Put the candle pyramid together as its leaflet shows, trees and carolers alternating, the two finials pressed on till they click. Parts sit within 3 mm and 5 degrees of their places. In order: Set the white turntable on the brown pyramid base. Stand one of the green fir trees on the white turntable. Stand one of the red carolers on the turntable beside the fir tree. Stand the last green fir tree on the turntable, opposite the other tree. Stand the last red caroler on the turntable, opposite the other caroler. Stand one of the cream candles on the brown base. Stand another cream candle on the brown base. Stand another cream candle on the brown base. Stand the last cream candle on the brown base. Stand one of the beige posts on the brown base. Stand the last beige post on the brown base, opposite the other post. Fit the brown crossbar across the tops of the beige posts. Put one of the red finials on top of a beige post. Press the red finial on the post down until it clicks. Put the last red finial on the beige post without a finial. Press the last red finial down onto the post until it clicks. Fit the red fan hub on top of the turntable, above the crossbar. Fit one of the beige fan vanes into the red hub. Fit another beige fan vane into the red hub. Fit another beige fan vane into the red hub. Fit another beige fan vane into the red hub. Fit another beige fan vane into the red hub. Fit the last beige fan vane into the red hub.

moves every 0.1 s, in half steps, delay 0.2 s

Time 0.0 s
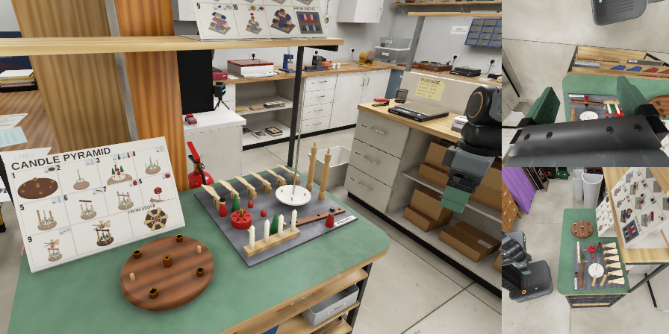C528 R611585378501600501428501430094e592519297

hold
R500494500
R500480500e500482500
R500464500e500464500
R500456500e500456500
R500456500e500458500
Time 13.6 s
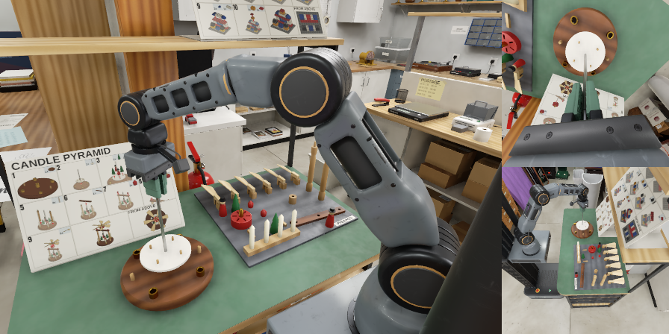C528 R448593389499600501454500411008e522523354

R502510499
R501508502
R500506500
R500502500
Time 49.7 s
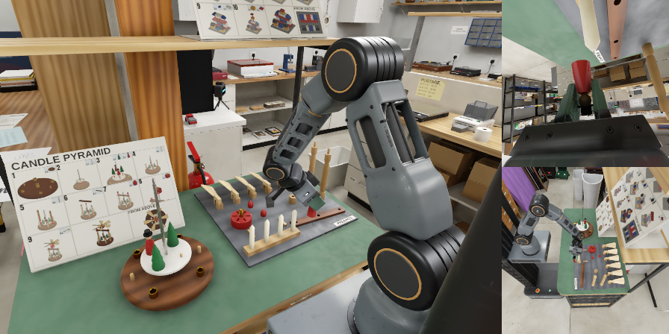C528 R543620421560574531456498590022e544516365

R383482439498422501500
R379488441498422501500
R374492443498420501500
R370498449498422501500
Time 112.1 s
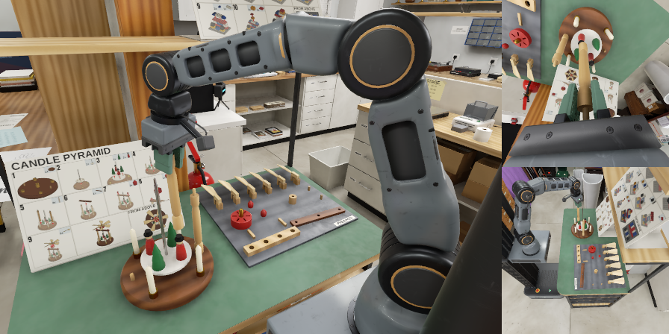C528 R451573382484598507463501407021e534514346

R413586486
R444596493501500502500
R470594499
R489570500
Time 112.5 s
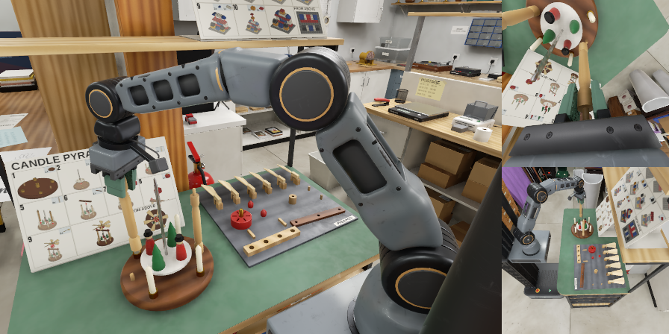C528 R430589377484599505471500404021e516526349

R498544501
R501520502
R501506502
hold
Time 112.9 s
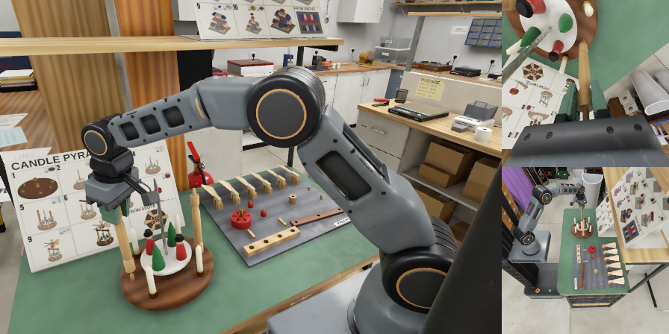C528 R428602377483598506471501404021e514529350

R500500500
hold
R502504499498500501500
R502508499
R502510499
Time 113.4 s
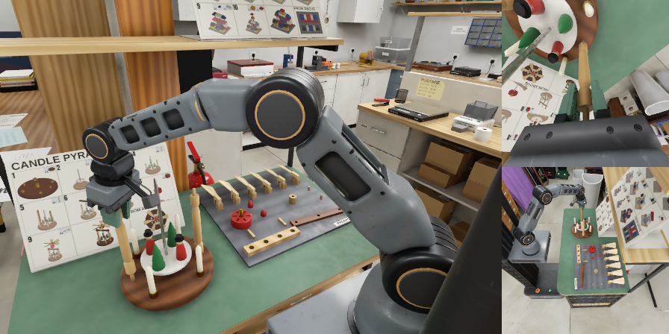C528 R428602377483598505471500404021e514529350

R502512499
R500512500
R500510500
R500510500
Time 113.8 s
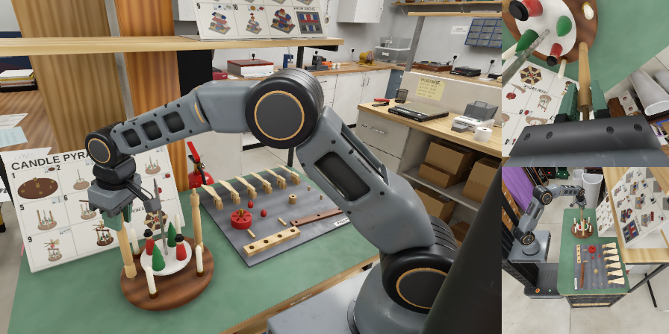C528 R428605377483598505471500404021e513530350

R500510500
R500510500
R500510500
R500512500
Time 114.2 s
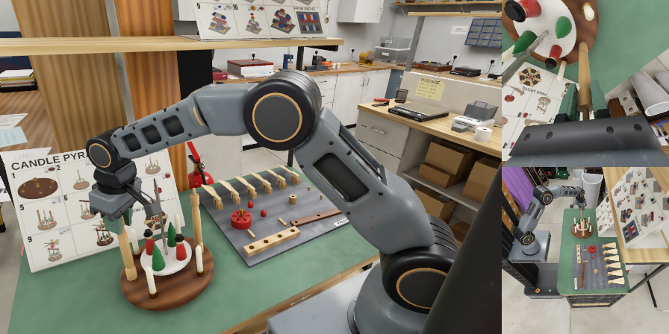C528 R428607377483598505471500404021e513530350

R500510500
R500506500
hold
hold
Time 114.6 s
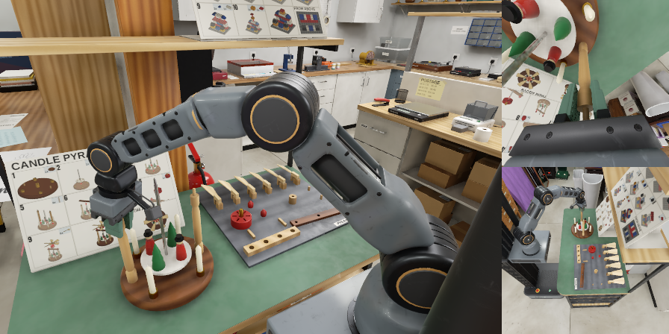C528 R428609377483598505471500404021e512531351

R500502500500500500521
hold
hold
hold
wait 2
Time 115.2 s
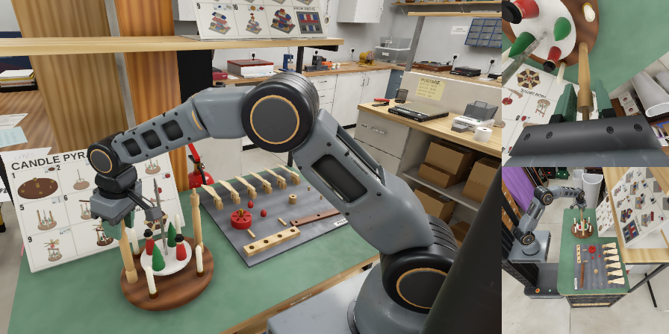C528 R428609376483598505471500404039e512531351

R500490500
R500476500
R500452500
R500424500
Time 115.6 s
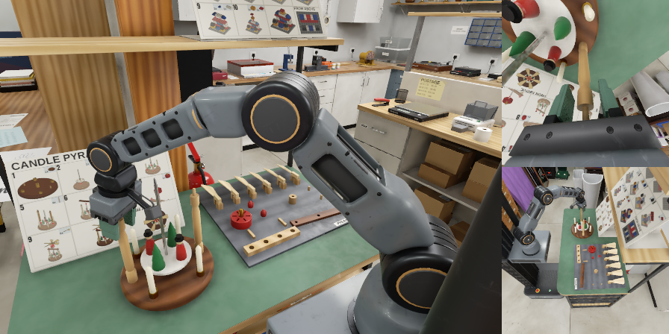C528 R428607376483598505471500404042e513530350

R505402502
R513390506
R528400511
R546426519
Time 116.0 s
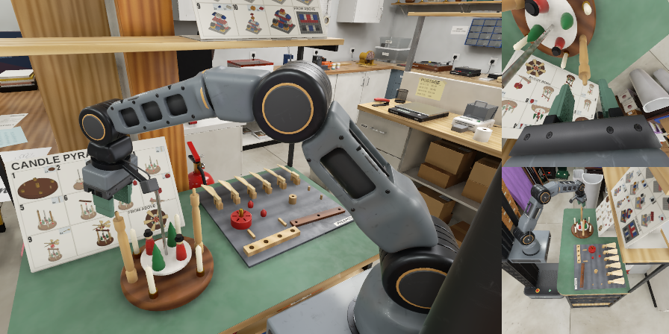C528 R429587377482598505471500404042e517525349

R569462530500494500500
R595496541501488502500
R606522548500484504500
R608540549500480504500
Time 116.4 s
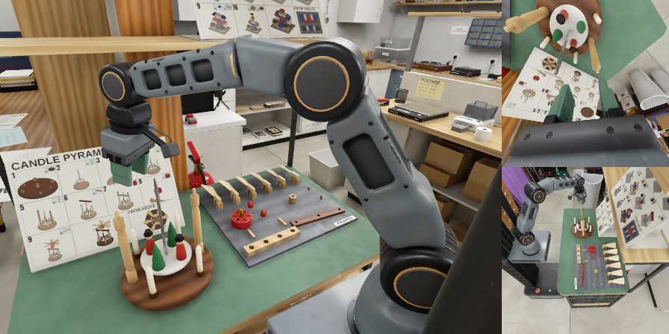C528 R444578383481598505475500403042e530516349

R604550550501478504500
R605552552501478504500
R604552555501478504500
R605552557501476504500
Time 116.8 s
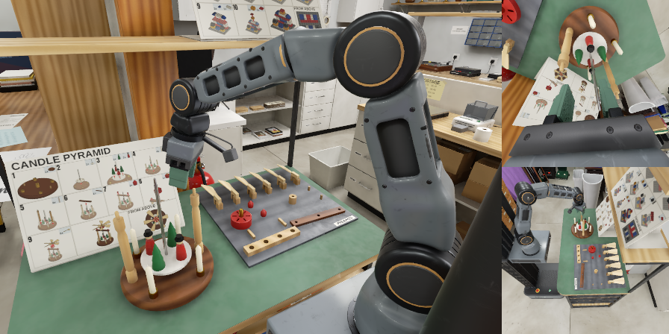C528 R468588395477597502491500400042e544510349

R602548560500476504500
R603548564500476506500
R603546564500476506500
R602546562500476504500
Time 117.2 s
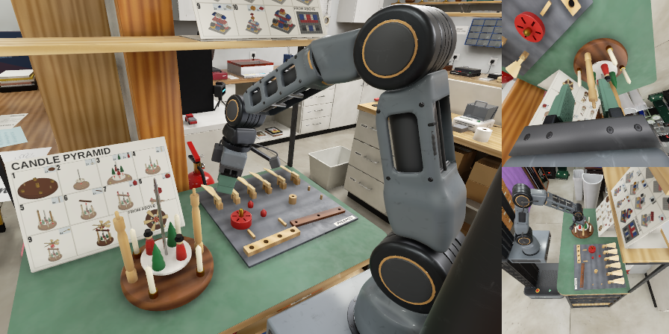C528 R493600409472596497512500401042e551509352

R603546564500476504500
R602546566500476504500
R599548565500476504500
R601550565500476504500
